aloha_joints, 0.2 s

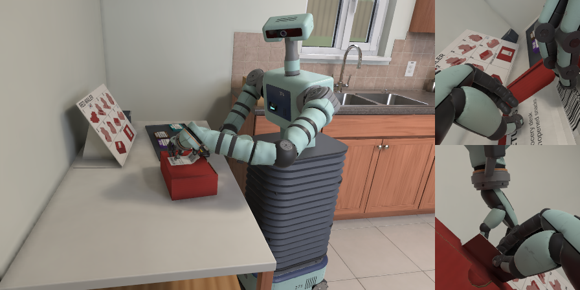R joints 50 -1 -62 89 -27 -104 109, 525 98 902, 84 -8 -53, 53 -5 85, 0, tips 13 34 104, 19 45 105, 4 47 104. L joints 64 40 -37 75 121 -70 -32, 605 80 895, 8 -34 -94, -21 92 -35, 10, tips 12 -30 103, 17 -52 106, 4 -52 105. Torso joints 192. Base. Camera 891 1115 1359, -38 -85 -36, -92 39 5
[1.111, 0.706, -0.644, 1.300, 2.112, -1.225, -0.559, 0.12, 0.012, -0.030, 0.103, 0.017, -0.052, 0.106, 0.004, -0.052, 0.105, 0.878, -0.014, -1.084, 1.557, -0.471, -1.809, 1.908, 0.00, 0.013, 0.034, 0.104, 0.019, 0.045, 0.105, 0.004, 0.047, 0.104, 0.192, 0.000, 0.000, 0.000]

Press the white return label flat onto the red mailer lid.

[1.105, 0.695, -0.644, 1.289, 2.109, -1.220, -0.573, 0.22, 0.013, -0.022, 0.105, 0.017, -0.052, 0.106, 0.004, -0.052, 0.105, 0.880, -0.014, -1.081, 1.558, -0.469, -1.808, 1.906, 0.07, 0.013, 0.030, 0.104, 0.019, 0.050, 0.105, 0.004, 0.051, 0.104, 0.192, 0.000, 0.000, 0.000]
